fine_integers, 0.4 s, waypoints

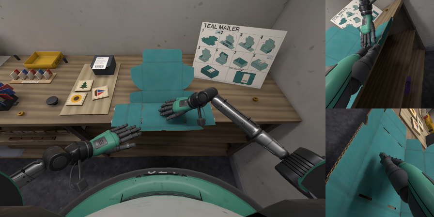R 430 -98 859, 16 -12 -98, 18 98 -9, 29, tips 55 104 74, 27 142 99, 4 153 102, -18 145 97, -40 124 84. L 250 165 899, 14 -20 -97, -58 78 -24, 30, tips 56 -104 75, 27 -143 96, 4 -153 102, -17 -142 101, -40 -122 87. Base. Head -1 55. Camera 77 -1 1439, 57 -1 -82, -2 -100 0
42987,-9844,85919,2609,29550,-1634,2878,5521,10385,7421,2721,14182,9912,406,15344,10210,-1768,14455,9698,-3979,12408,8407,24989,16474,89944,-9622,28987,-3647,2967,5579,-10370,7465,2706,-14330,9649,413,-15344,10224,-1742,-14215,10110,-3976,-12175,8686,0,0,0,-198,9549

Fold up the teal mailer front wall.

40721,-10169,84900,2254,29659,-2500,1378,5525,10381,7423,3005,14133,9762,1306,14244,11210,-1773,14448,9705,-3999,12526,8310,25028,16448,89930,-9629,28997,-3649,2982,5527,-10349,7455,2699,-14354,9615,440,-15307,10154,-1791,-14558,9627,-4017,-12350,8340,-4,2,0,-200,9548
